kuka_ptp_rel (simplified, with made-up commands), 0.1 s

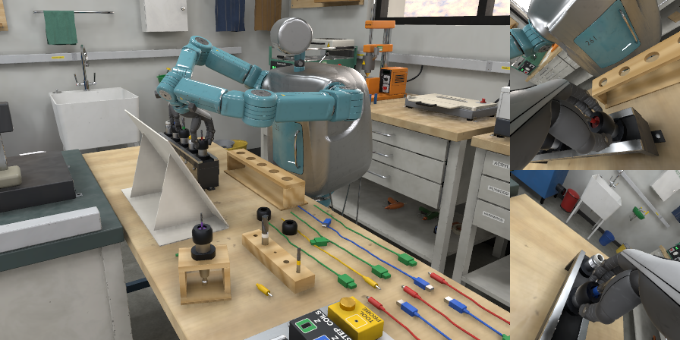R joints 135 34 -123 106 102 -107 161, 467 -277 147, 0 0 -100, -20 -98 0, 35, tips 13 22 124, 23 72 125, 6 71 125. L joints 103 1 -79 56 124 -104 -93, 468 -22 148, -1 -2 -100, 91 41 -1, 35, tips 15 -21 124, 24 -71 125, 5 -72 125. Torso joints 234. Base. Camera 970 1204 521, -47 -82 -34, -87 50 0

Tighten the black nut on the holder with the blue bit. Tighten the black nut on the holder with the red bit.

R: PTP_REL {A1 0.39, A2 0.67, A3 0.22, A4 1.79, A5 -1.81, A6 0.56, A7 -2.63}
R: GRIP(37.4)
R: SET_thumb({thumb_x -0.1, thumb_y -2.0, thumb_z 0.2})
R: SET_index({index_x 0.2, index_y 1.2, index_z 0.0})
L: PTP_REL {A1 -0.29, A2 1.71, A3 0.35, A4 2.54, A5 -0.03, A6 2.57, A7 4.04}
L: GRIP(37.2)
L: SET_thumb({thumb_x 0.2, thumb_y 1.9, thumb_z 0.2})
L: SET_index({index_x 0.0, index_y -1.8, index_z 0.1})
L: SET_middle({middle_x -0.1, middle_y -1.7, middle_z 0.1})
